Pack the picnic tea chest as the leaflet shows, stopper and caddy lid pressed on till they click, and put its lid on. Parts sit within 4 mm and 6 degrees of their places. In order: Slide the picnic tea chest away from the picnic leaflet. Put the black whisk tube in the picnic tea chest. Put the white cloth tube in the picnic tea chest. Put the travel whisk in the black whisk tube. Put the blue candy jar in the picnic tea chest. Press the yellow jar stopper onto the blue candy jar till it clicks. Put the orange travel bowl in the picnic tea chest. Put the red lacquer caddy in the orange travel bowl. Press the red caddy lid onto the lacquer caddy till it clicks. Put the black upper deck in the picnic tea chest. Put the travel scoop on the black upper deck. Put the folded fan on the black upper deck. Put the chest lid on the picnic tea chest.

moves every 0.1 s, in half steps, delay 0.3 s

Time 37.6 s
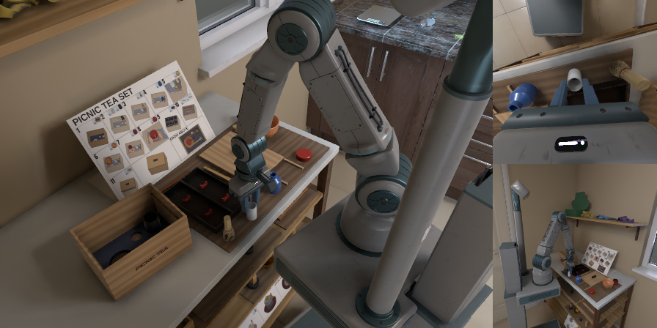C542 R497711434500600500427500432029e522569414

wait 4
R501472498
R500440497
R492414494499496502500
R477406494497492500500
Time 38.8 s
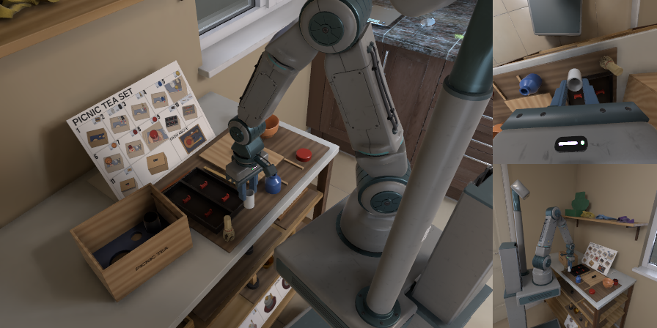C542 R494694433499600500429500430029e536561407

R398460481500480500500
R396462480500480500500
R396466477500480500500
R395470479500480500500
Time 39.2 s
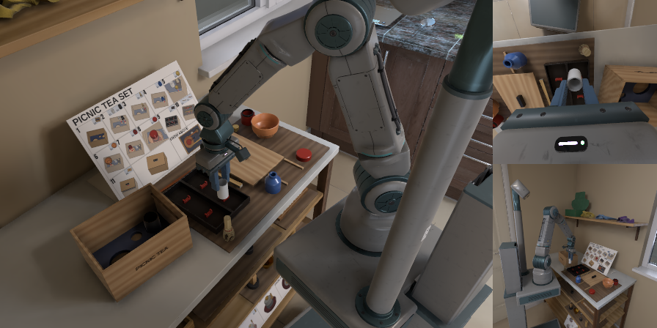C542 R475682429500600500439500421029e534561402

R395474479499480502500
R392478479500480503500
R393484478502480501500
R393494478502480501500
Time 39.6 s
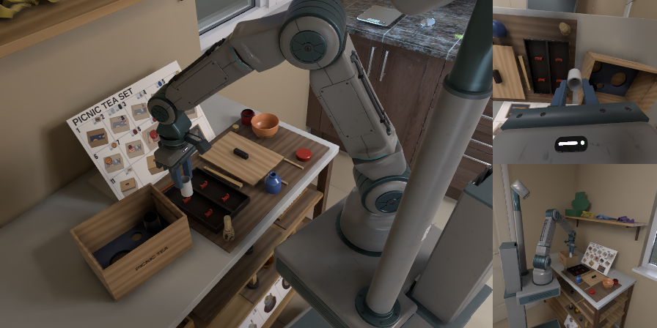C542 R452674424501600500452501412029e523566401

R401518481499480502500
R417546485499480502500
R451578492502488501500e446558496
R482600497e460546494
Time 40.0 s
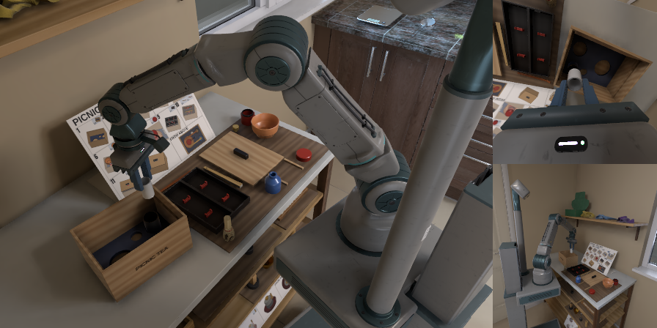C542 R428671419501600500465501406029e508576401

R500608500e467540498
R502604504
R500586503
R499560502
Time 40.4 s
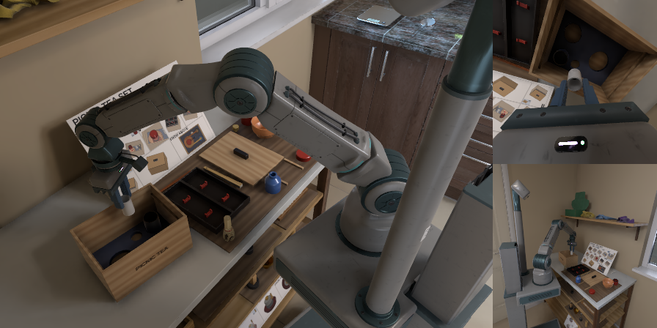C542 R417687417501600500474501403029e496589401

R500530500
hold
hold
hold
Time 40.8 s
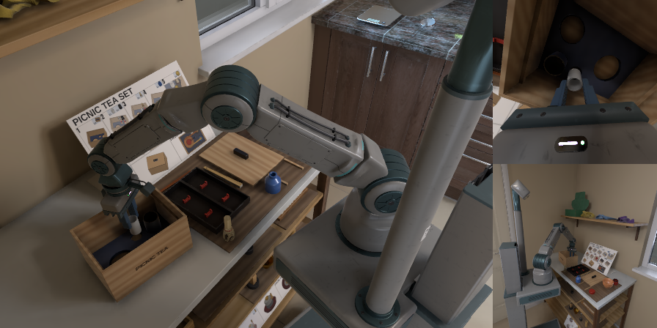C542 R417706417500600500474500403029e490597401

R498504499
R497510498
R498514499
R500516500
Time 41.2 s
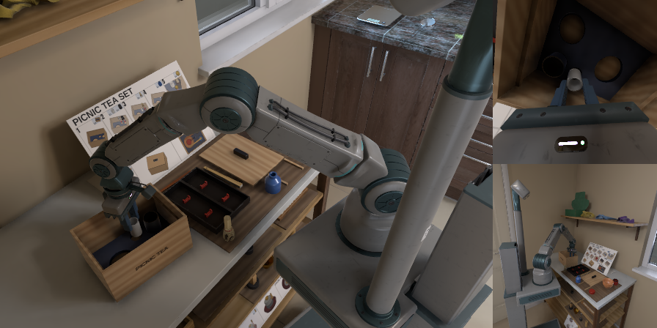C542 R417707417500600500474500403029e490598401

R500516500
R500514500
hold
R503514500
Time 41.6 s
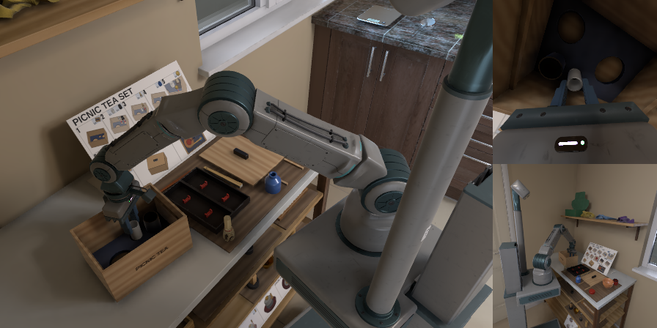C542 R417710417500600500474500403029e488599401

hold
hold
R503504500
R502498501
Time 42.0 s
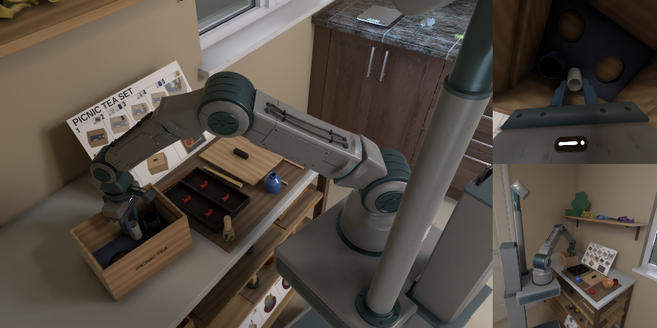C542 R416710417499600500474500403029e488600401

hold
R499500502
R497506500
R499512502
hold
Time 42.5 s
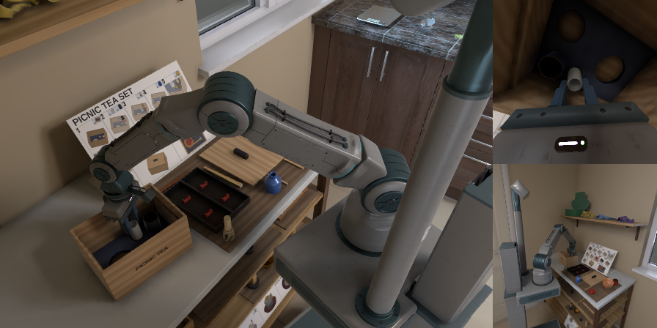C542 R416710417500600500474500403029e488600402

hold
R503504500
R503496500500500500500
R503494500500500503500
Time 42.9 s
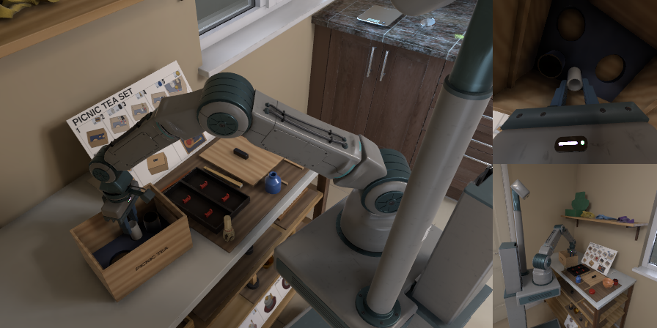C542 R416710417500600500474500403029e488600402

R502494501501500508500
R500496500501500508500
R500498500501500508500
R503500500501500508500
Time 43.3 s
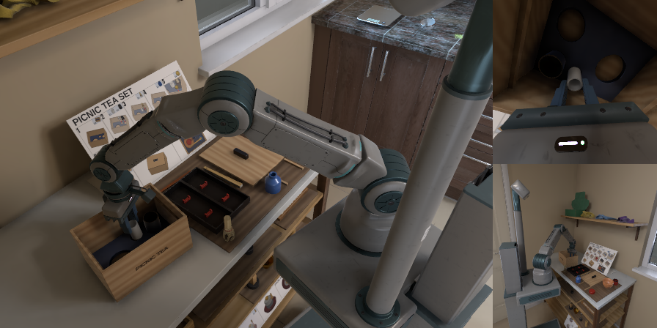C542 R416710417498600500474500403029e488599402

R503498500501500506500
R500496500500500503500
hold
hold
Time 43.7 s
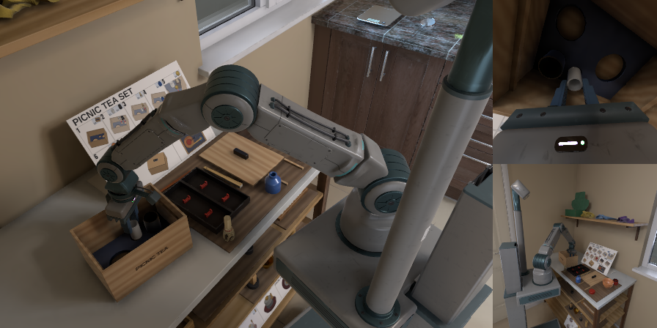C542 R416710417492600501474499403029e490596401

R502500501
hold
R500502500499500502500
R498506499
R500508500
R500508500
R500508500
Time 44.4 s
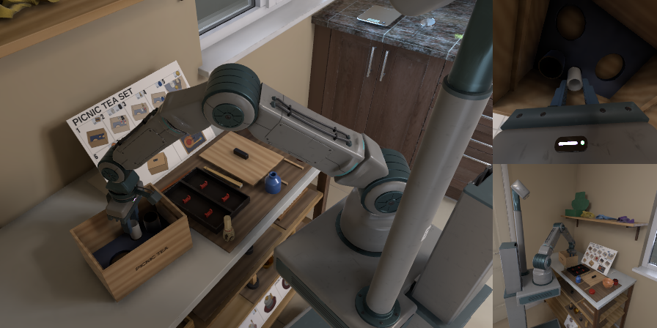C542 R416709417491600501474499403029e491596401

R500508500
R500506500
hold
hold
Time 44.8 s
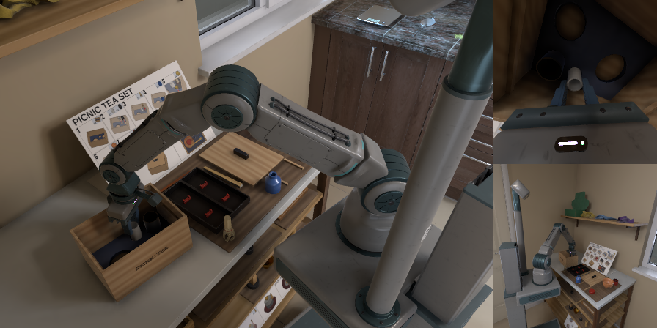C542 R416711417491600501474498403029e490597402

R500502500500500500510
R500502500500500500508
hold
hold
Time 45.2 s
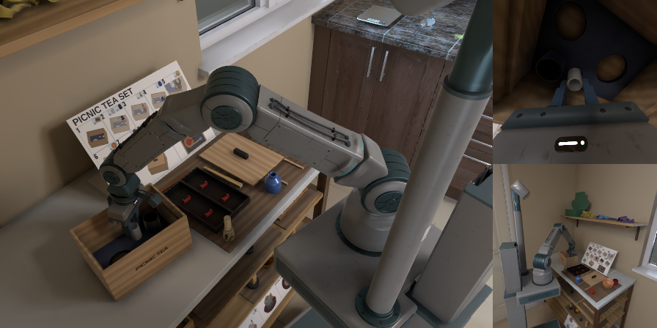C542 R416712417491600501474499403031e490597402

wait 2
R501474498
R504444498499502502500
R517420500500506500500
R534416500500512497500
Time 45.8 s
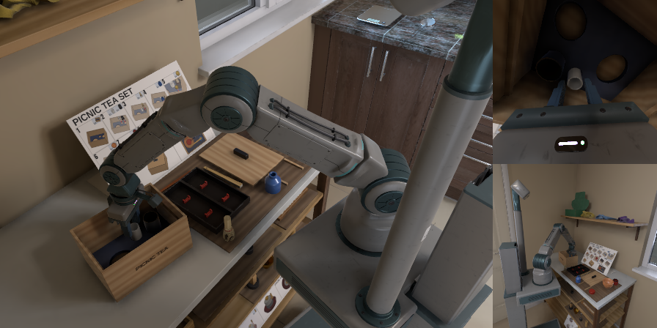C542 R416712417491600501474499403037e490597401

R561428497498518496500
R586444497498522496500
R599456499498524496500
R603464497498524496500
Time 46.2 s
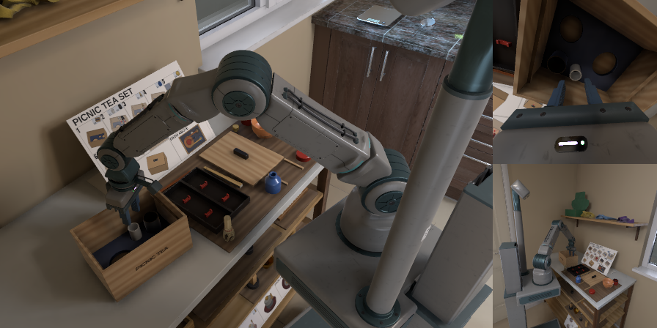C542 R419697417491600502470499405037e497588400

R604472496496524495500
R606476497496524495500e571452487
R607478498497524493500
R607482495497524493500
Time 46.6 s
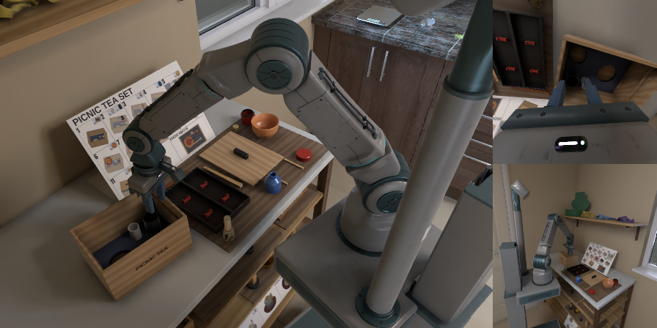C542 R439686417493600502454499411037e513573398

R607488495496526495500
R604498496498524496500
R583524498498520496500
R557550499498514496500
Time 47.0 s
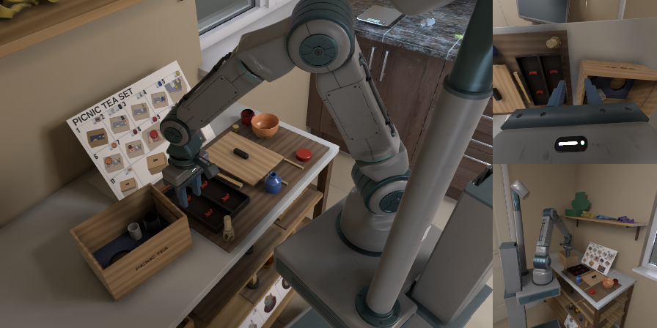C542 R462681416497600501439499421037e529563396

R529558501500508497500
R509550501
R502528501
hold
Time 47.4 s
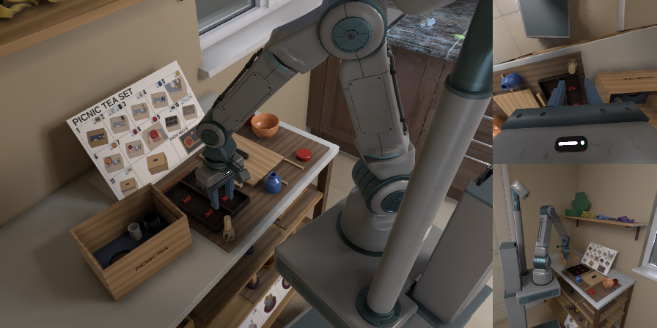C542 R480685416499600500428499431037e537560397

R501500498
hold
R500504500
R499518502
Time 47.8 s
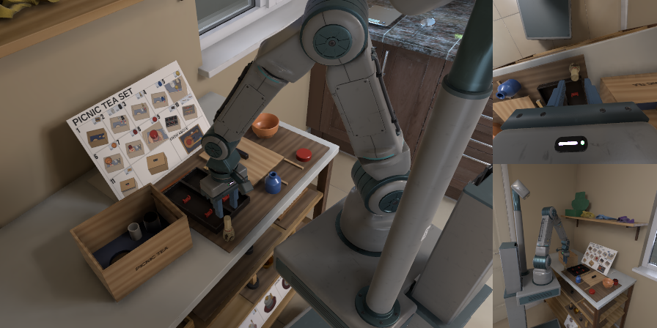C542 R481692416500600500427500432037e532562397

R498534503
R498540503
R499536502
R502530501
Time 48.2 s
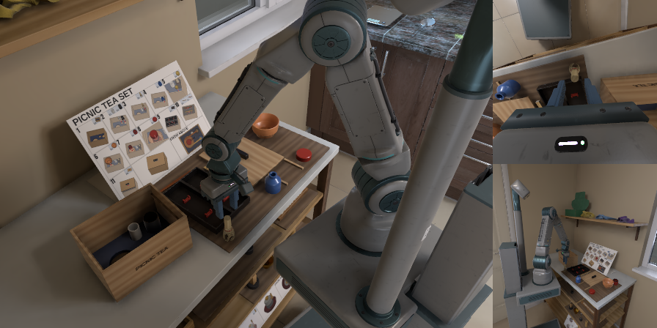C542 R482694415500600500427500432037e531562397

R500526500
R500516500
R500506500501500498500
hold
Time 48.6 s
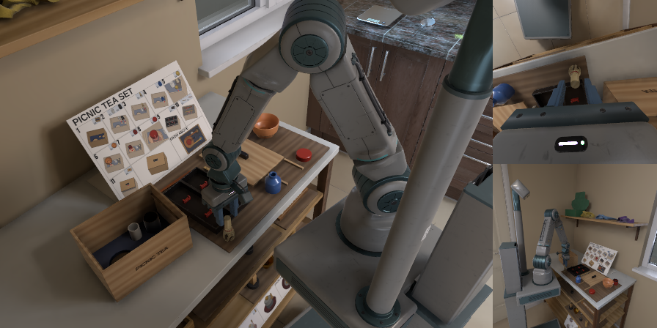C542 R481702416500600500427500432037e523566399

hold
hold
R502500501500500500463
hold
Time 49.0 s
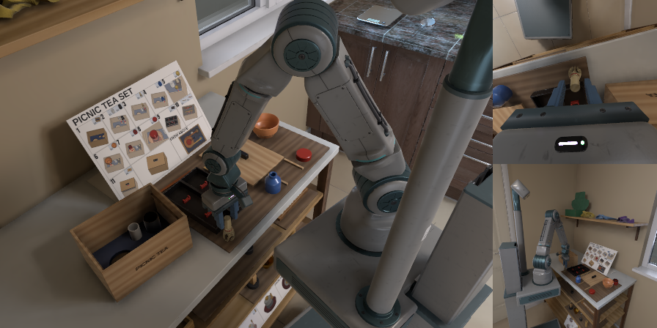C542 R481704416500600500427500432037e521567399

hold
hold
hold
hold
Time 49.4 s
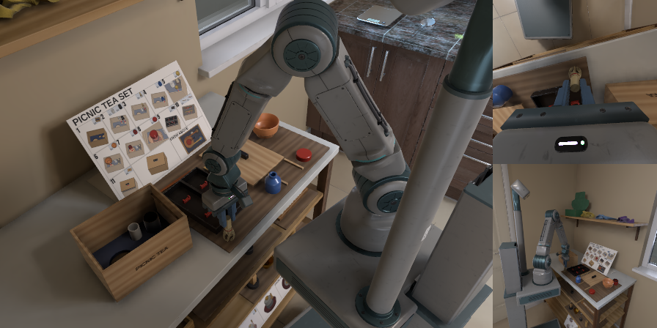C542 R481704416501600500427500432017e521567399

R500472500
R498442499499500502500
R493420500
R482410502
R457414506
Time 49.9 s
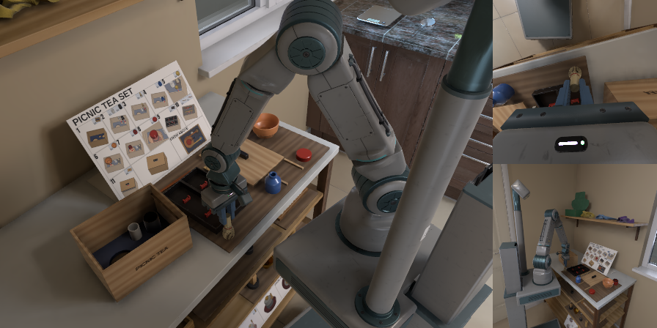C542 R481700416500600500427500432017e523566398

R436424511
R419434513498500499500
R414440514
R412444513
